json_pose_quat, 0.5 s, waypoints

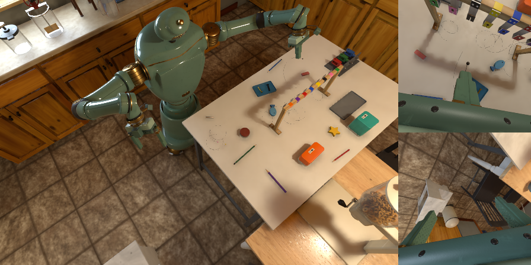R 511 -362 310, 48 -1 -87, 60 73 33, 110. L 498 525 264, 36 1 -93, 15 -99 4, 0. Base. Camera 979 -382 1153, -42 22 -88, 57 82 -6
{"right": {"position": [0.511, -0.362, 0.310], "rotation": [0.234, 0.359, 0.899, 0.088], "gripper": 0.110}, "left": {"position": [0.498, 0.525, 0.264], "rotation": [0.007, 0.980, 0.076, 0.182], "gripper": 0.000}, "base": [0.000, 0.000, 0.000]}

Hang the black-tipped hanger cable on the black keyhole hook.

{"left": {"position": [0.576, 0.549, 0.186], "rotation": [-0.002, 0.968, 0.013, 0.251]}}
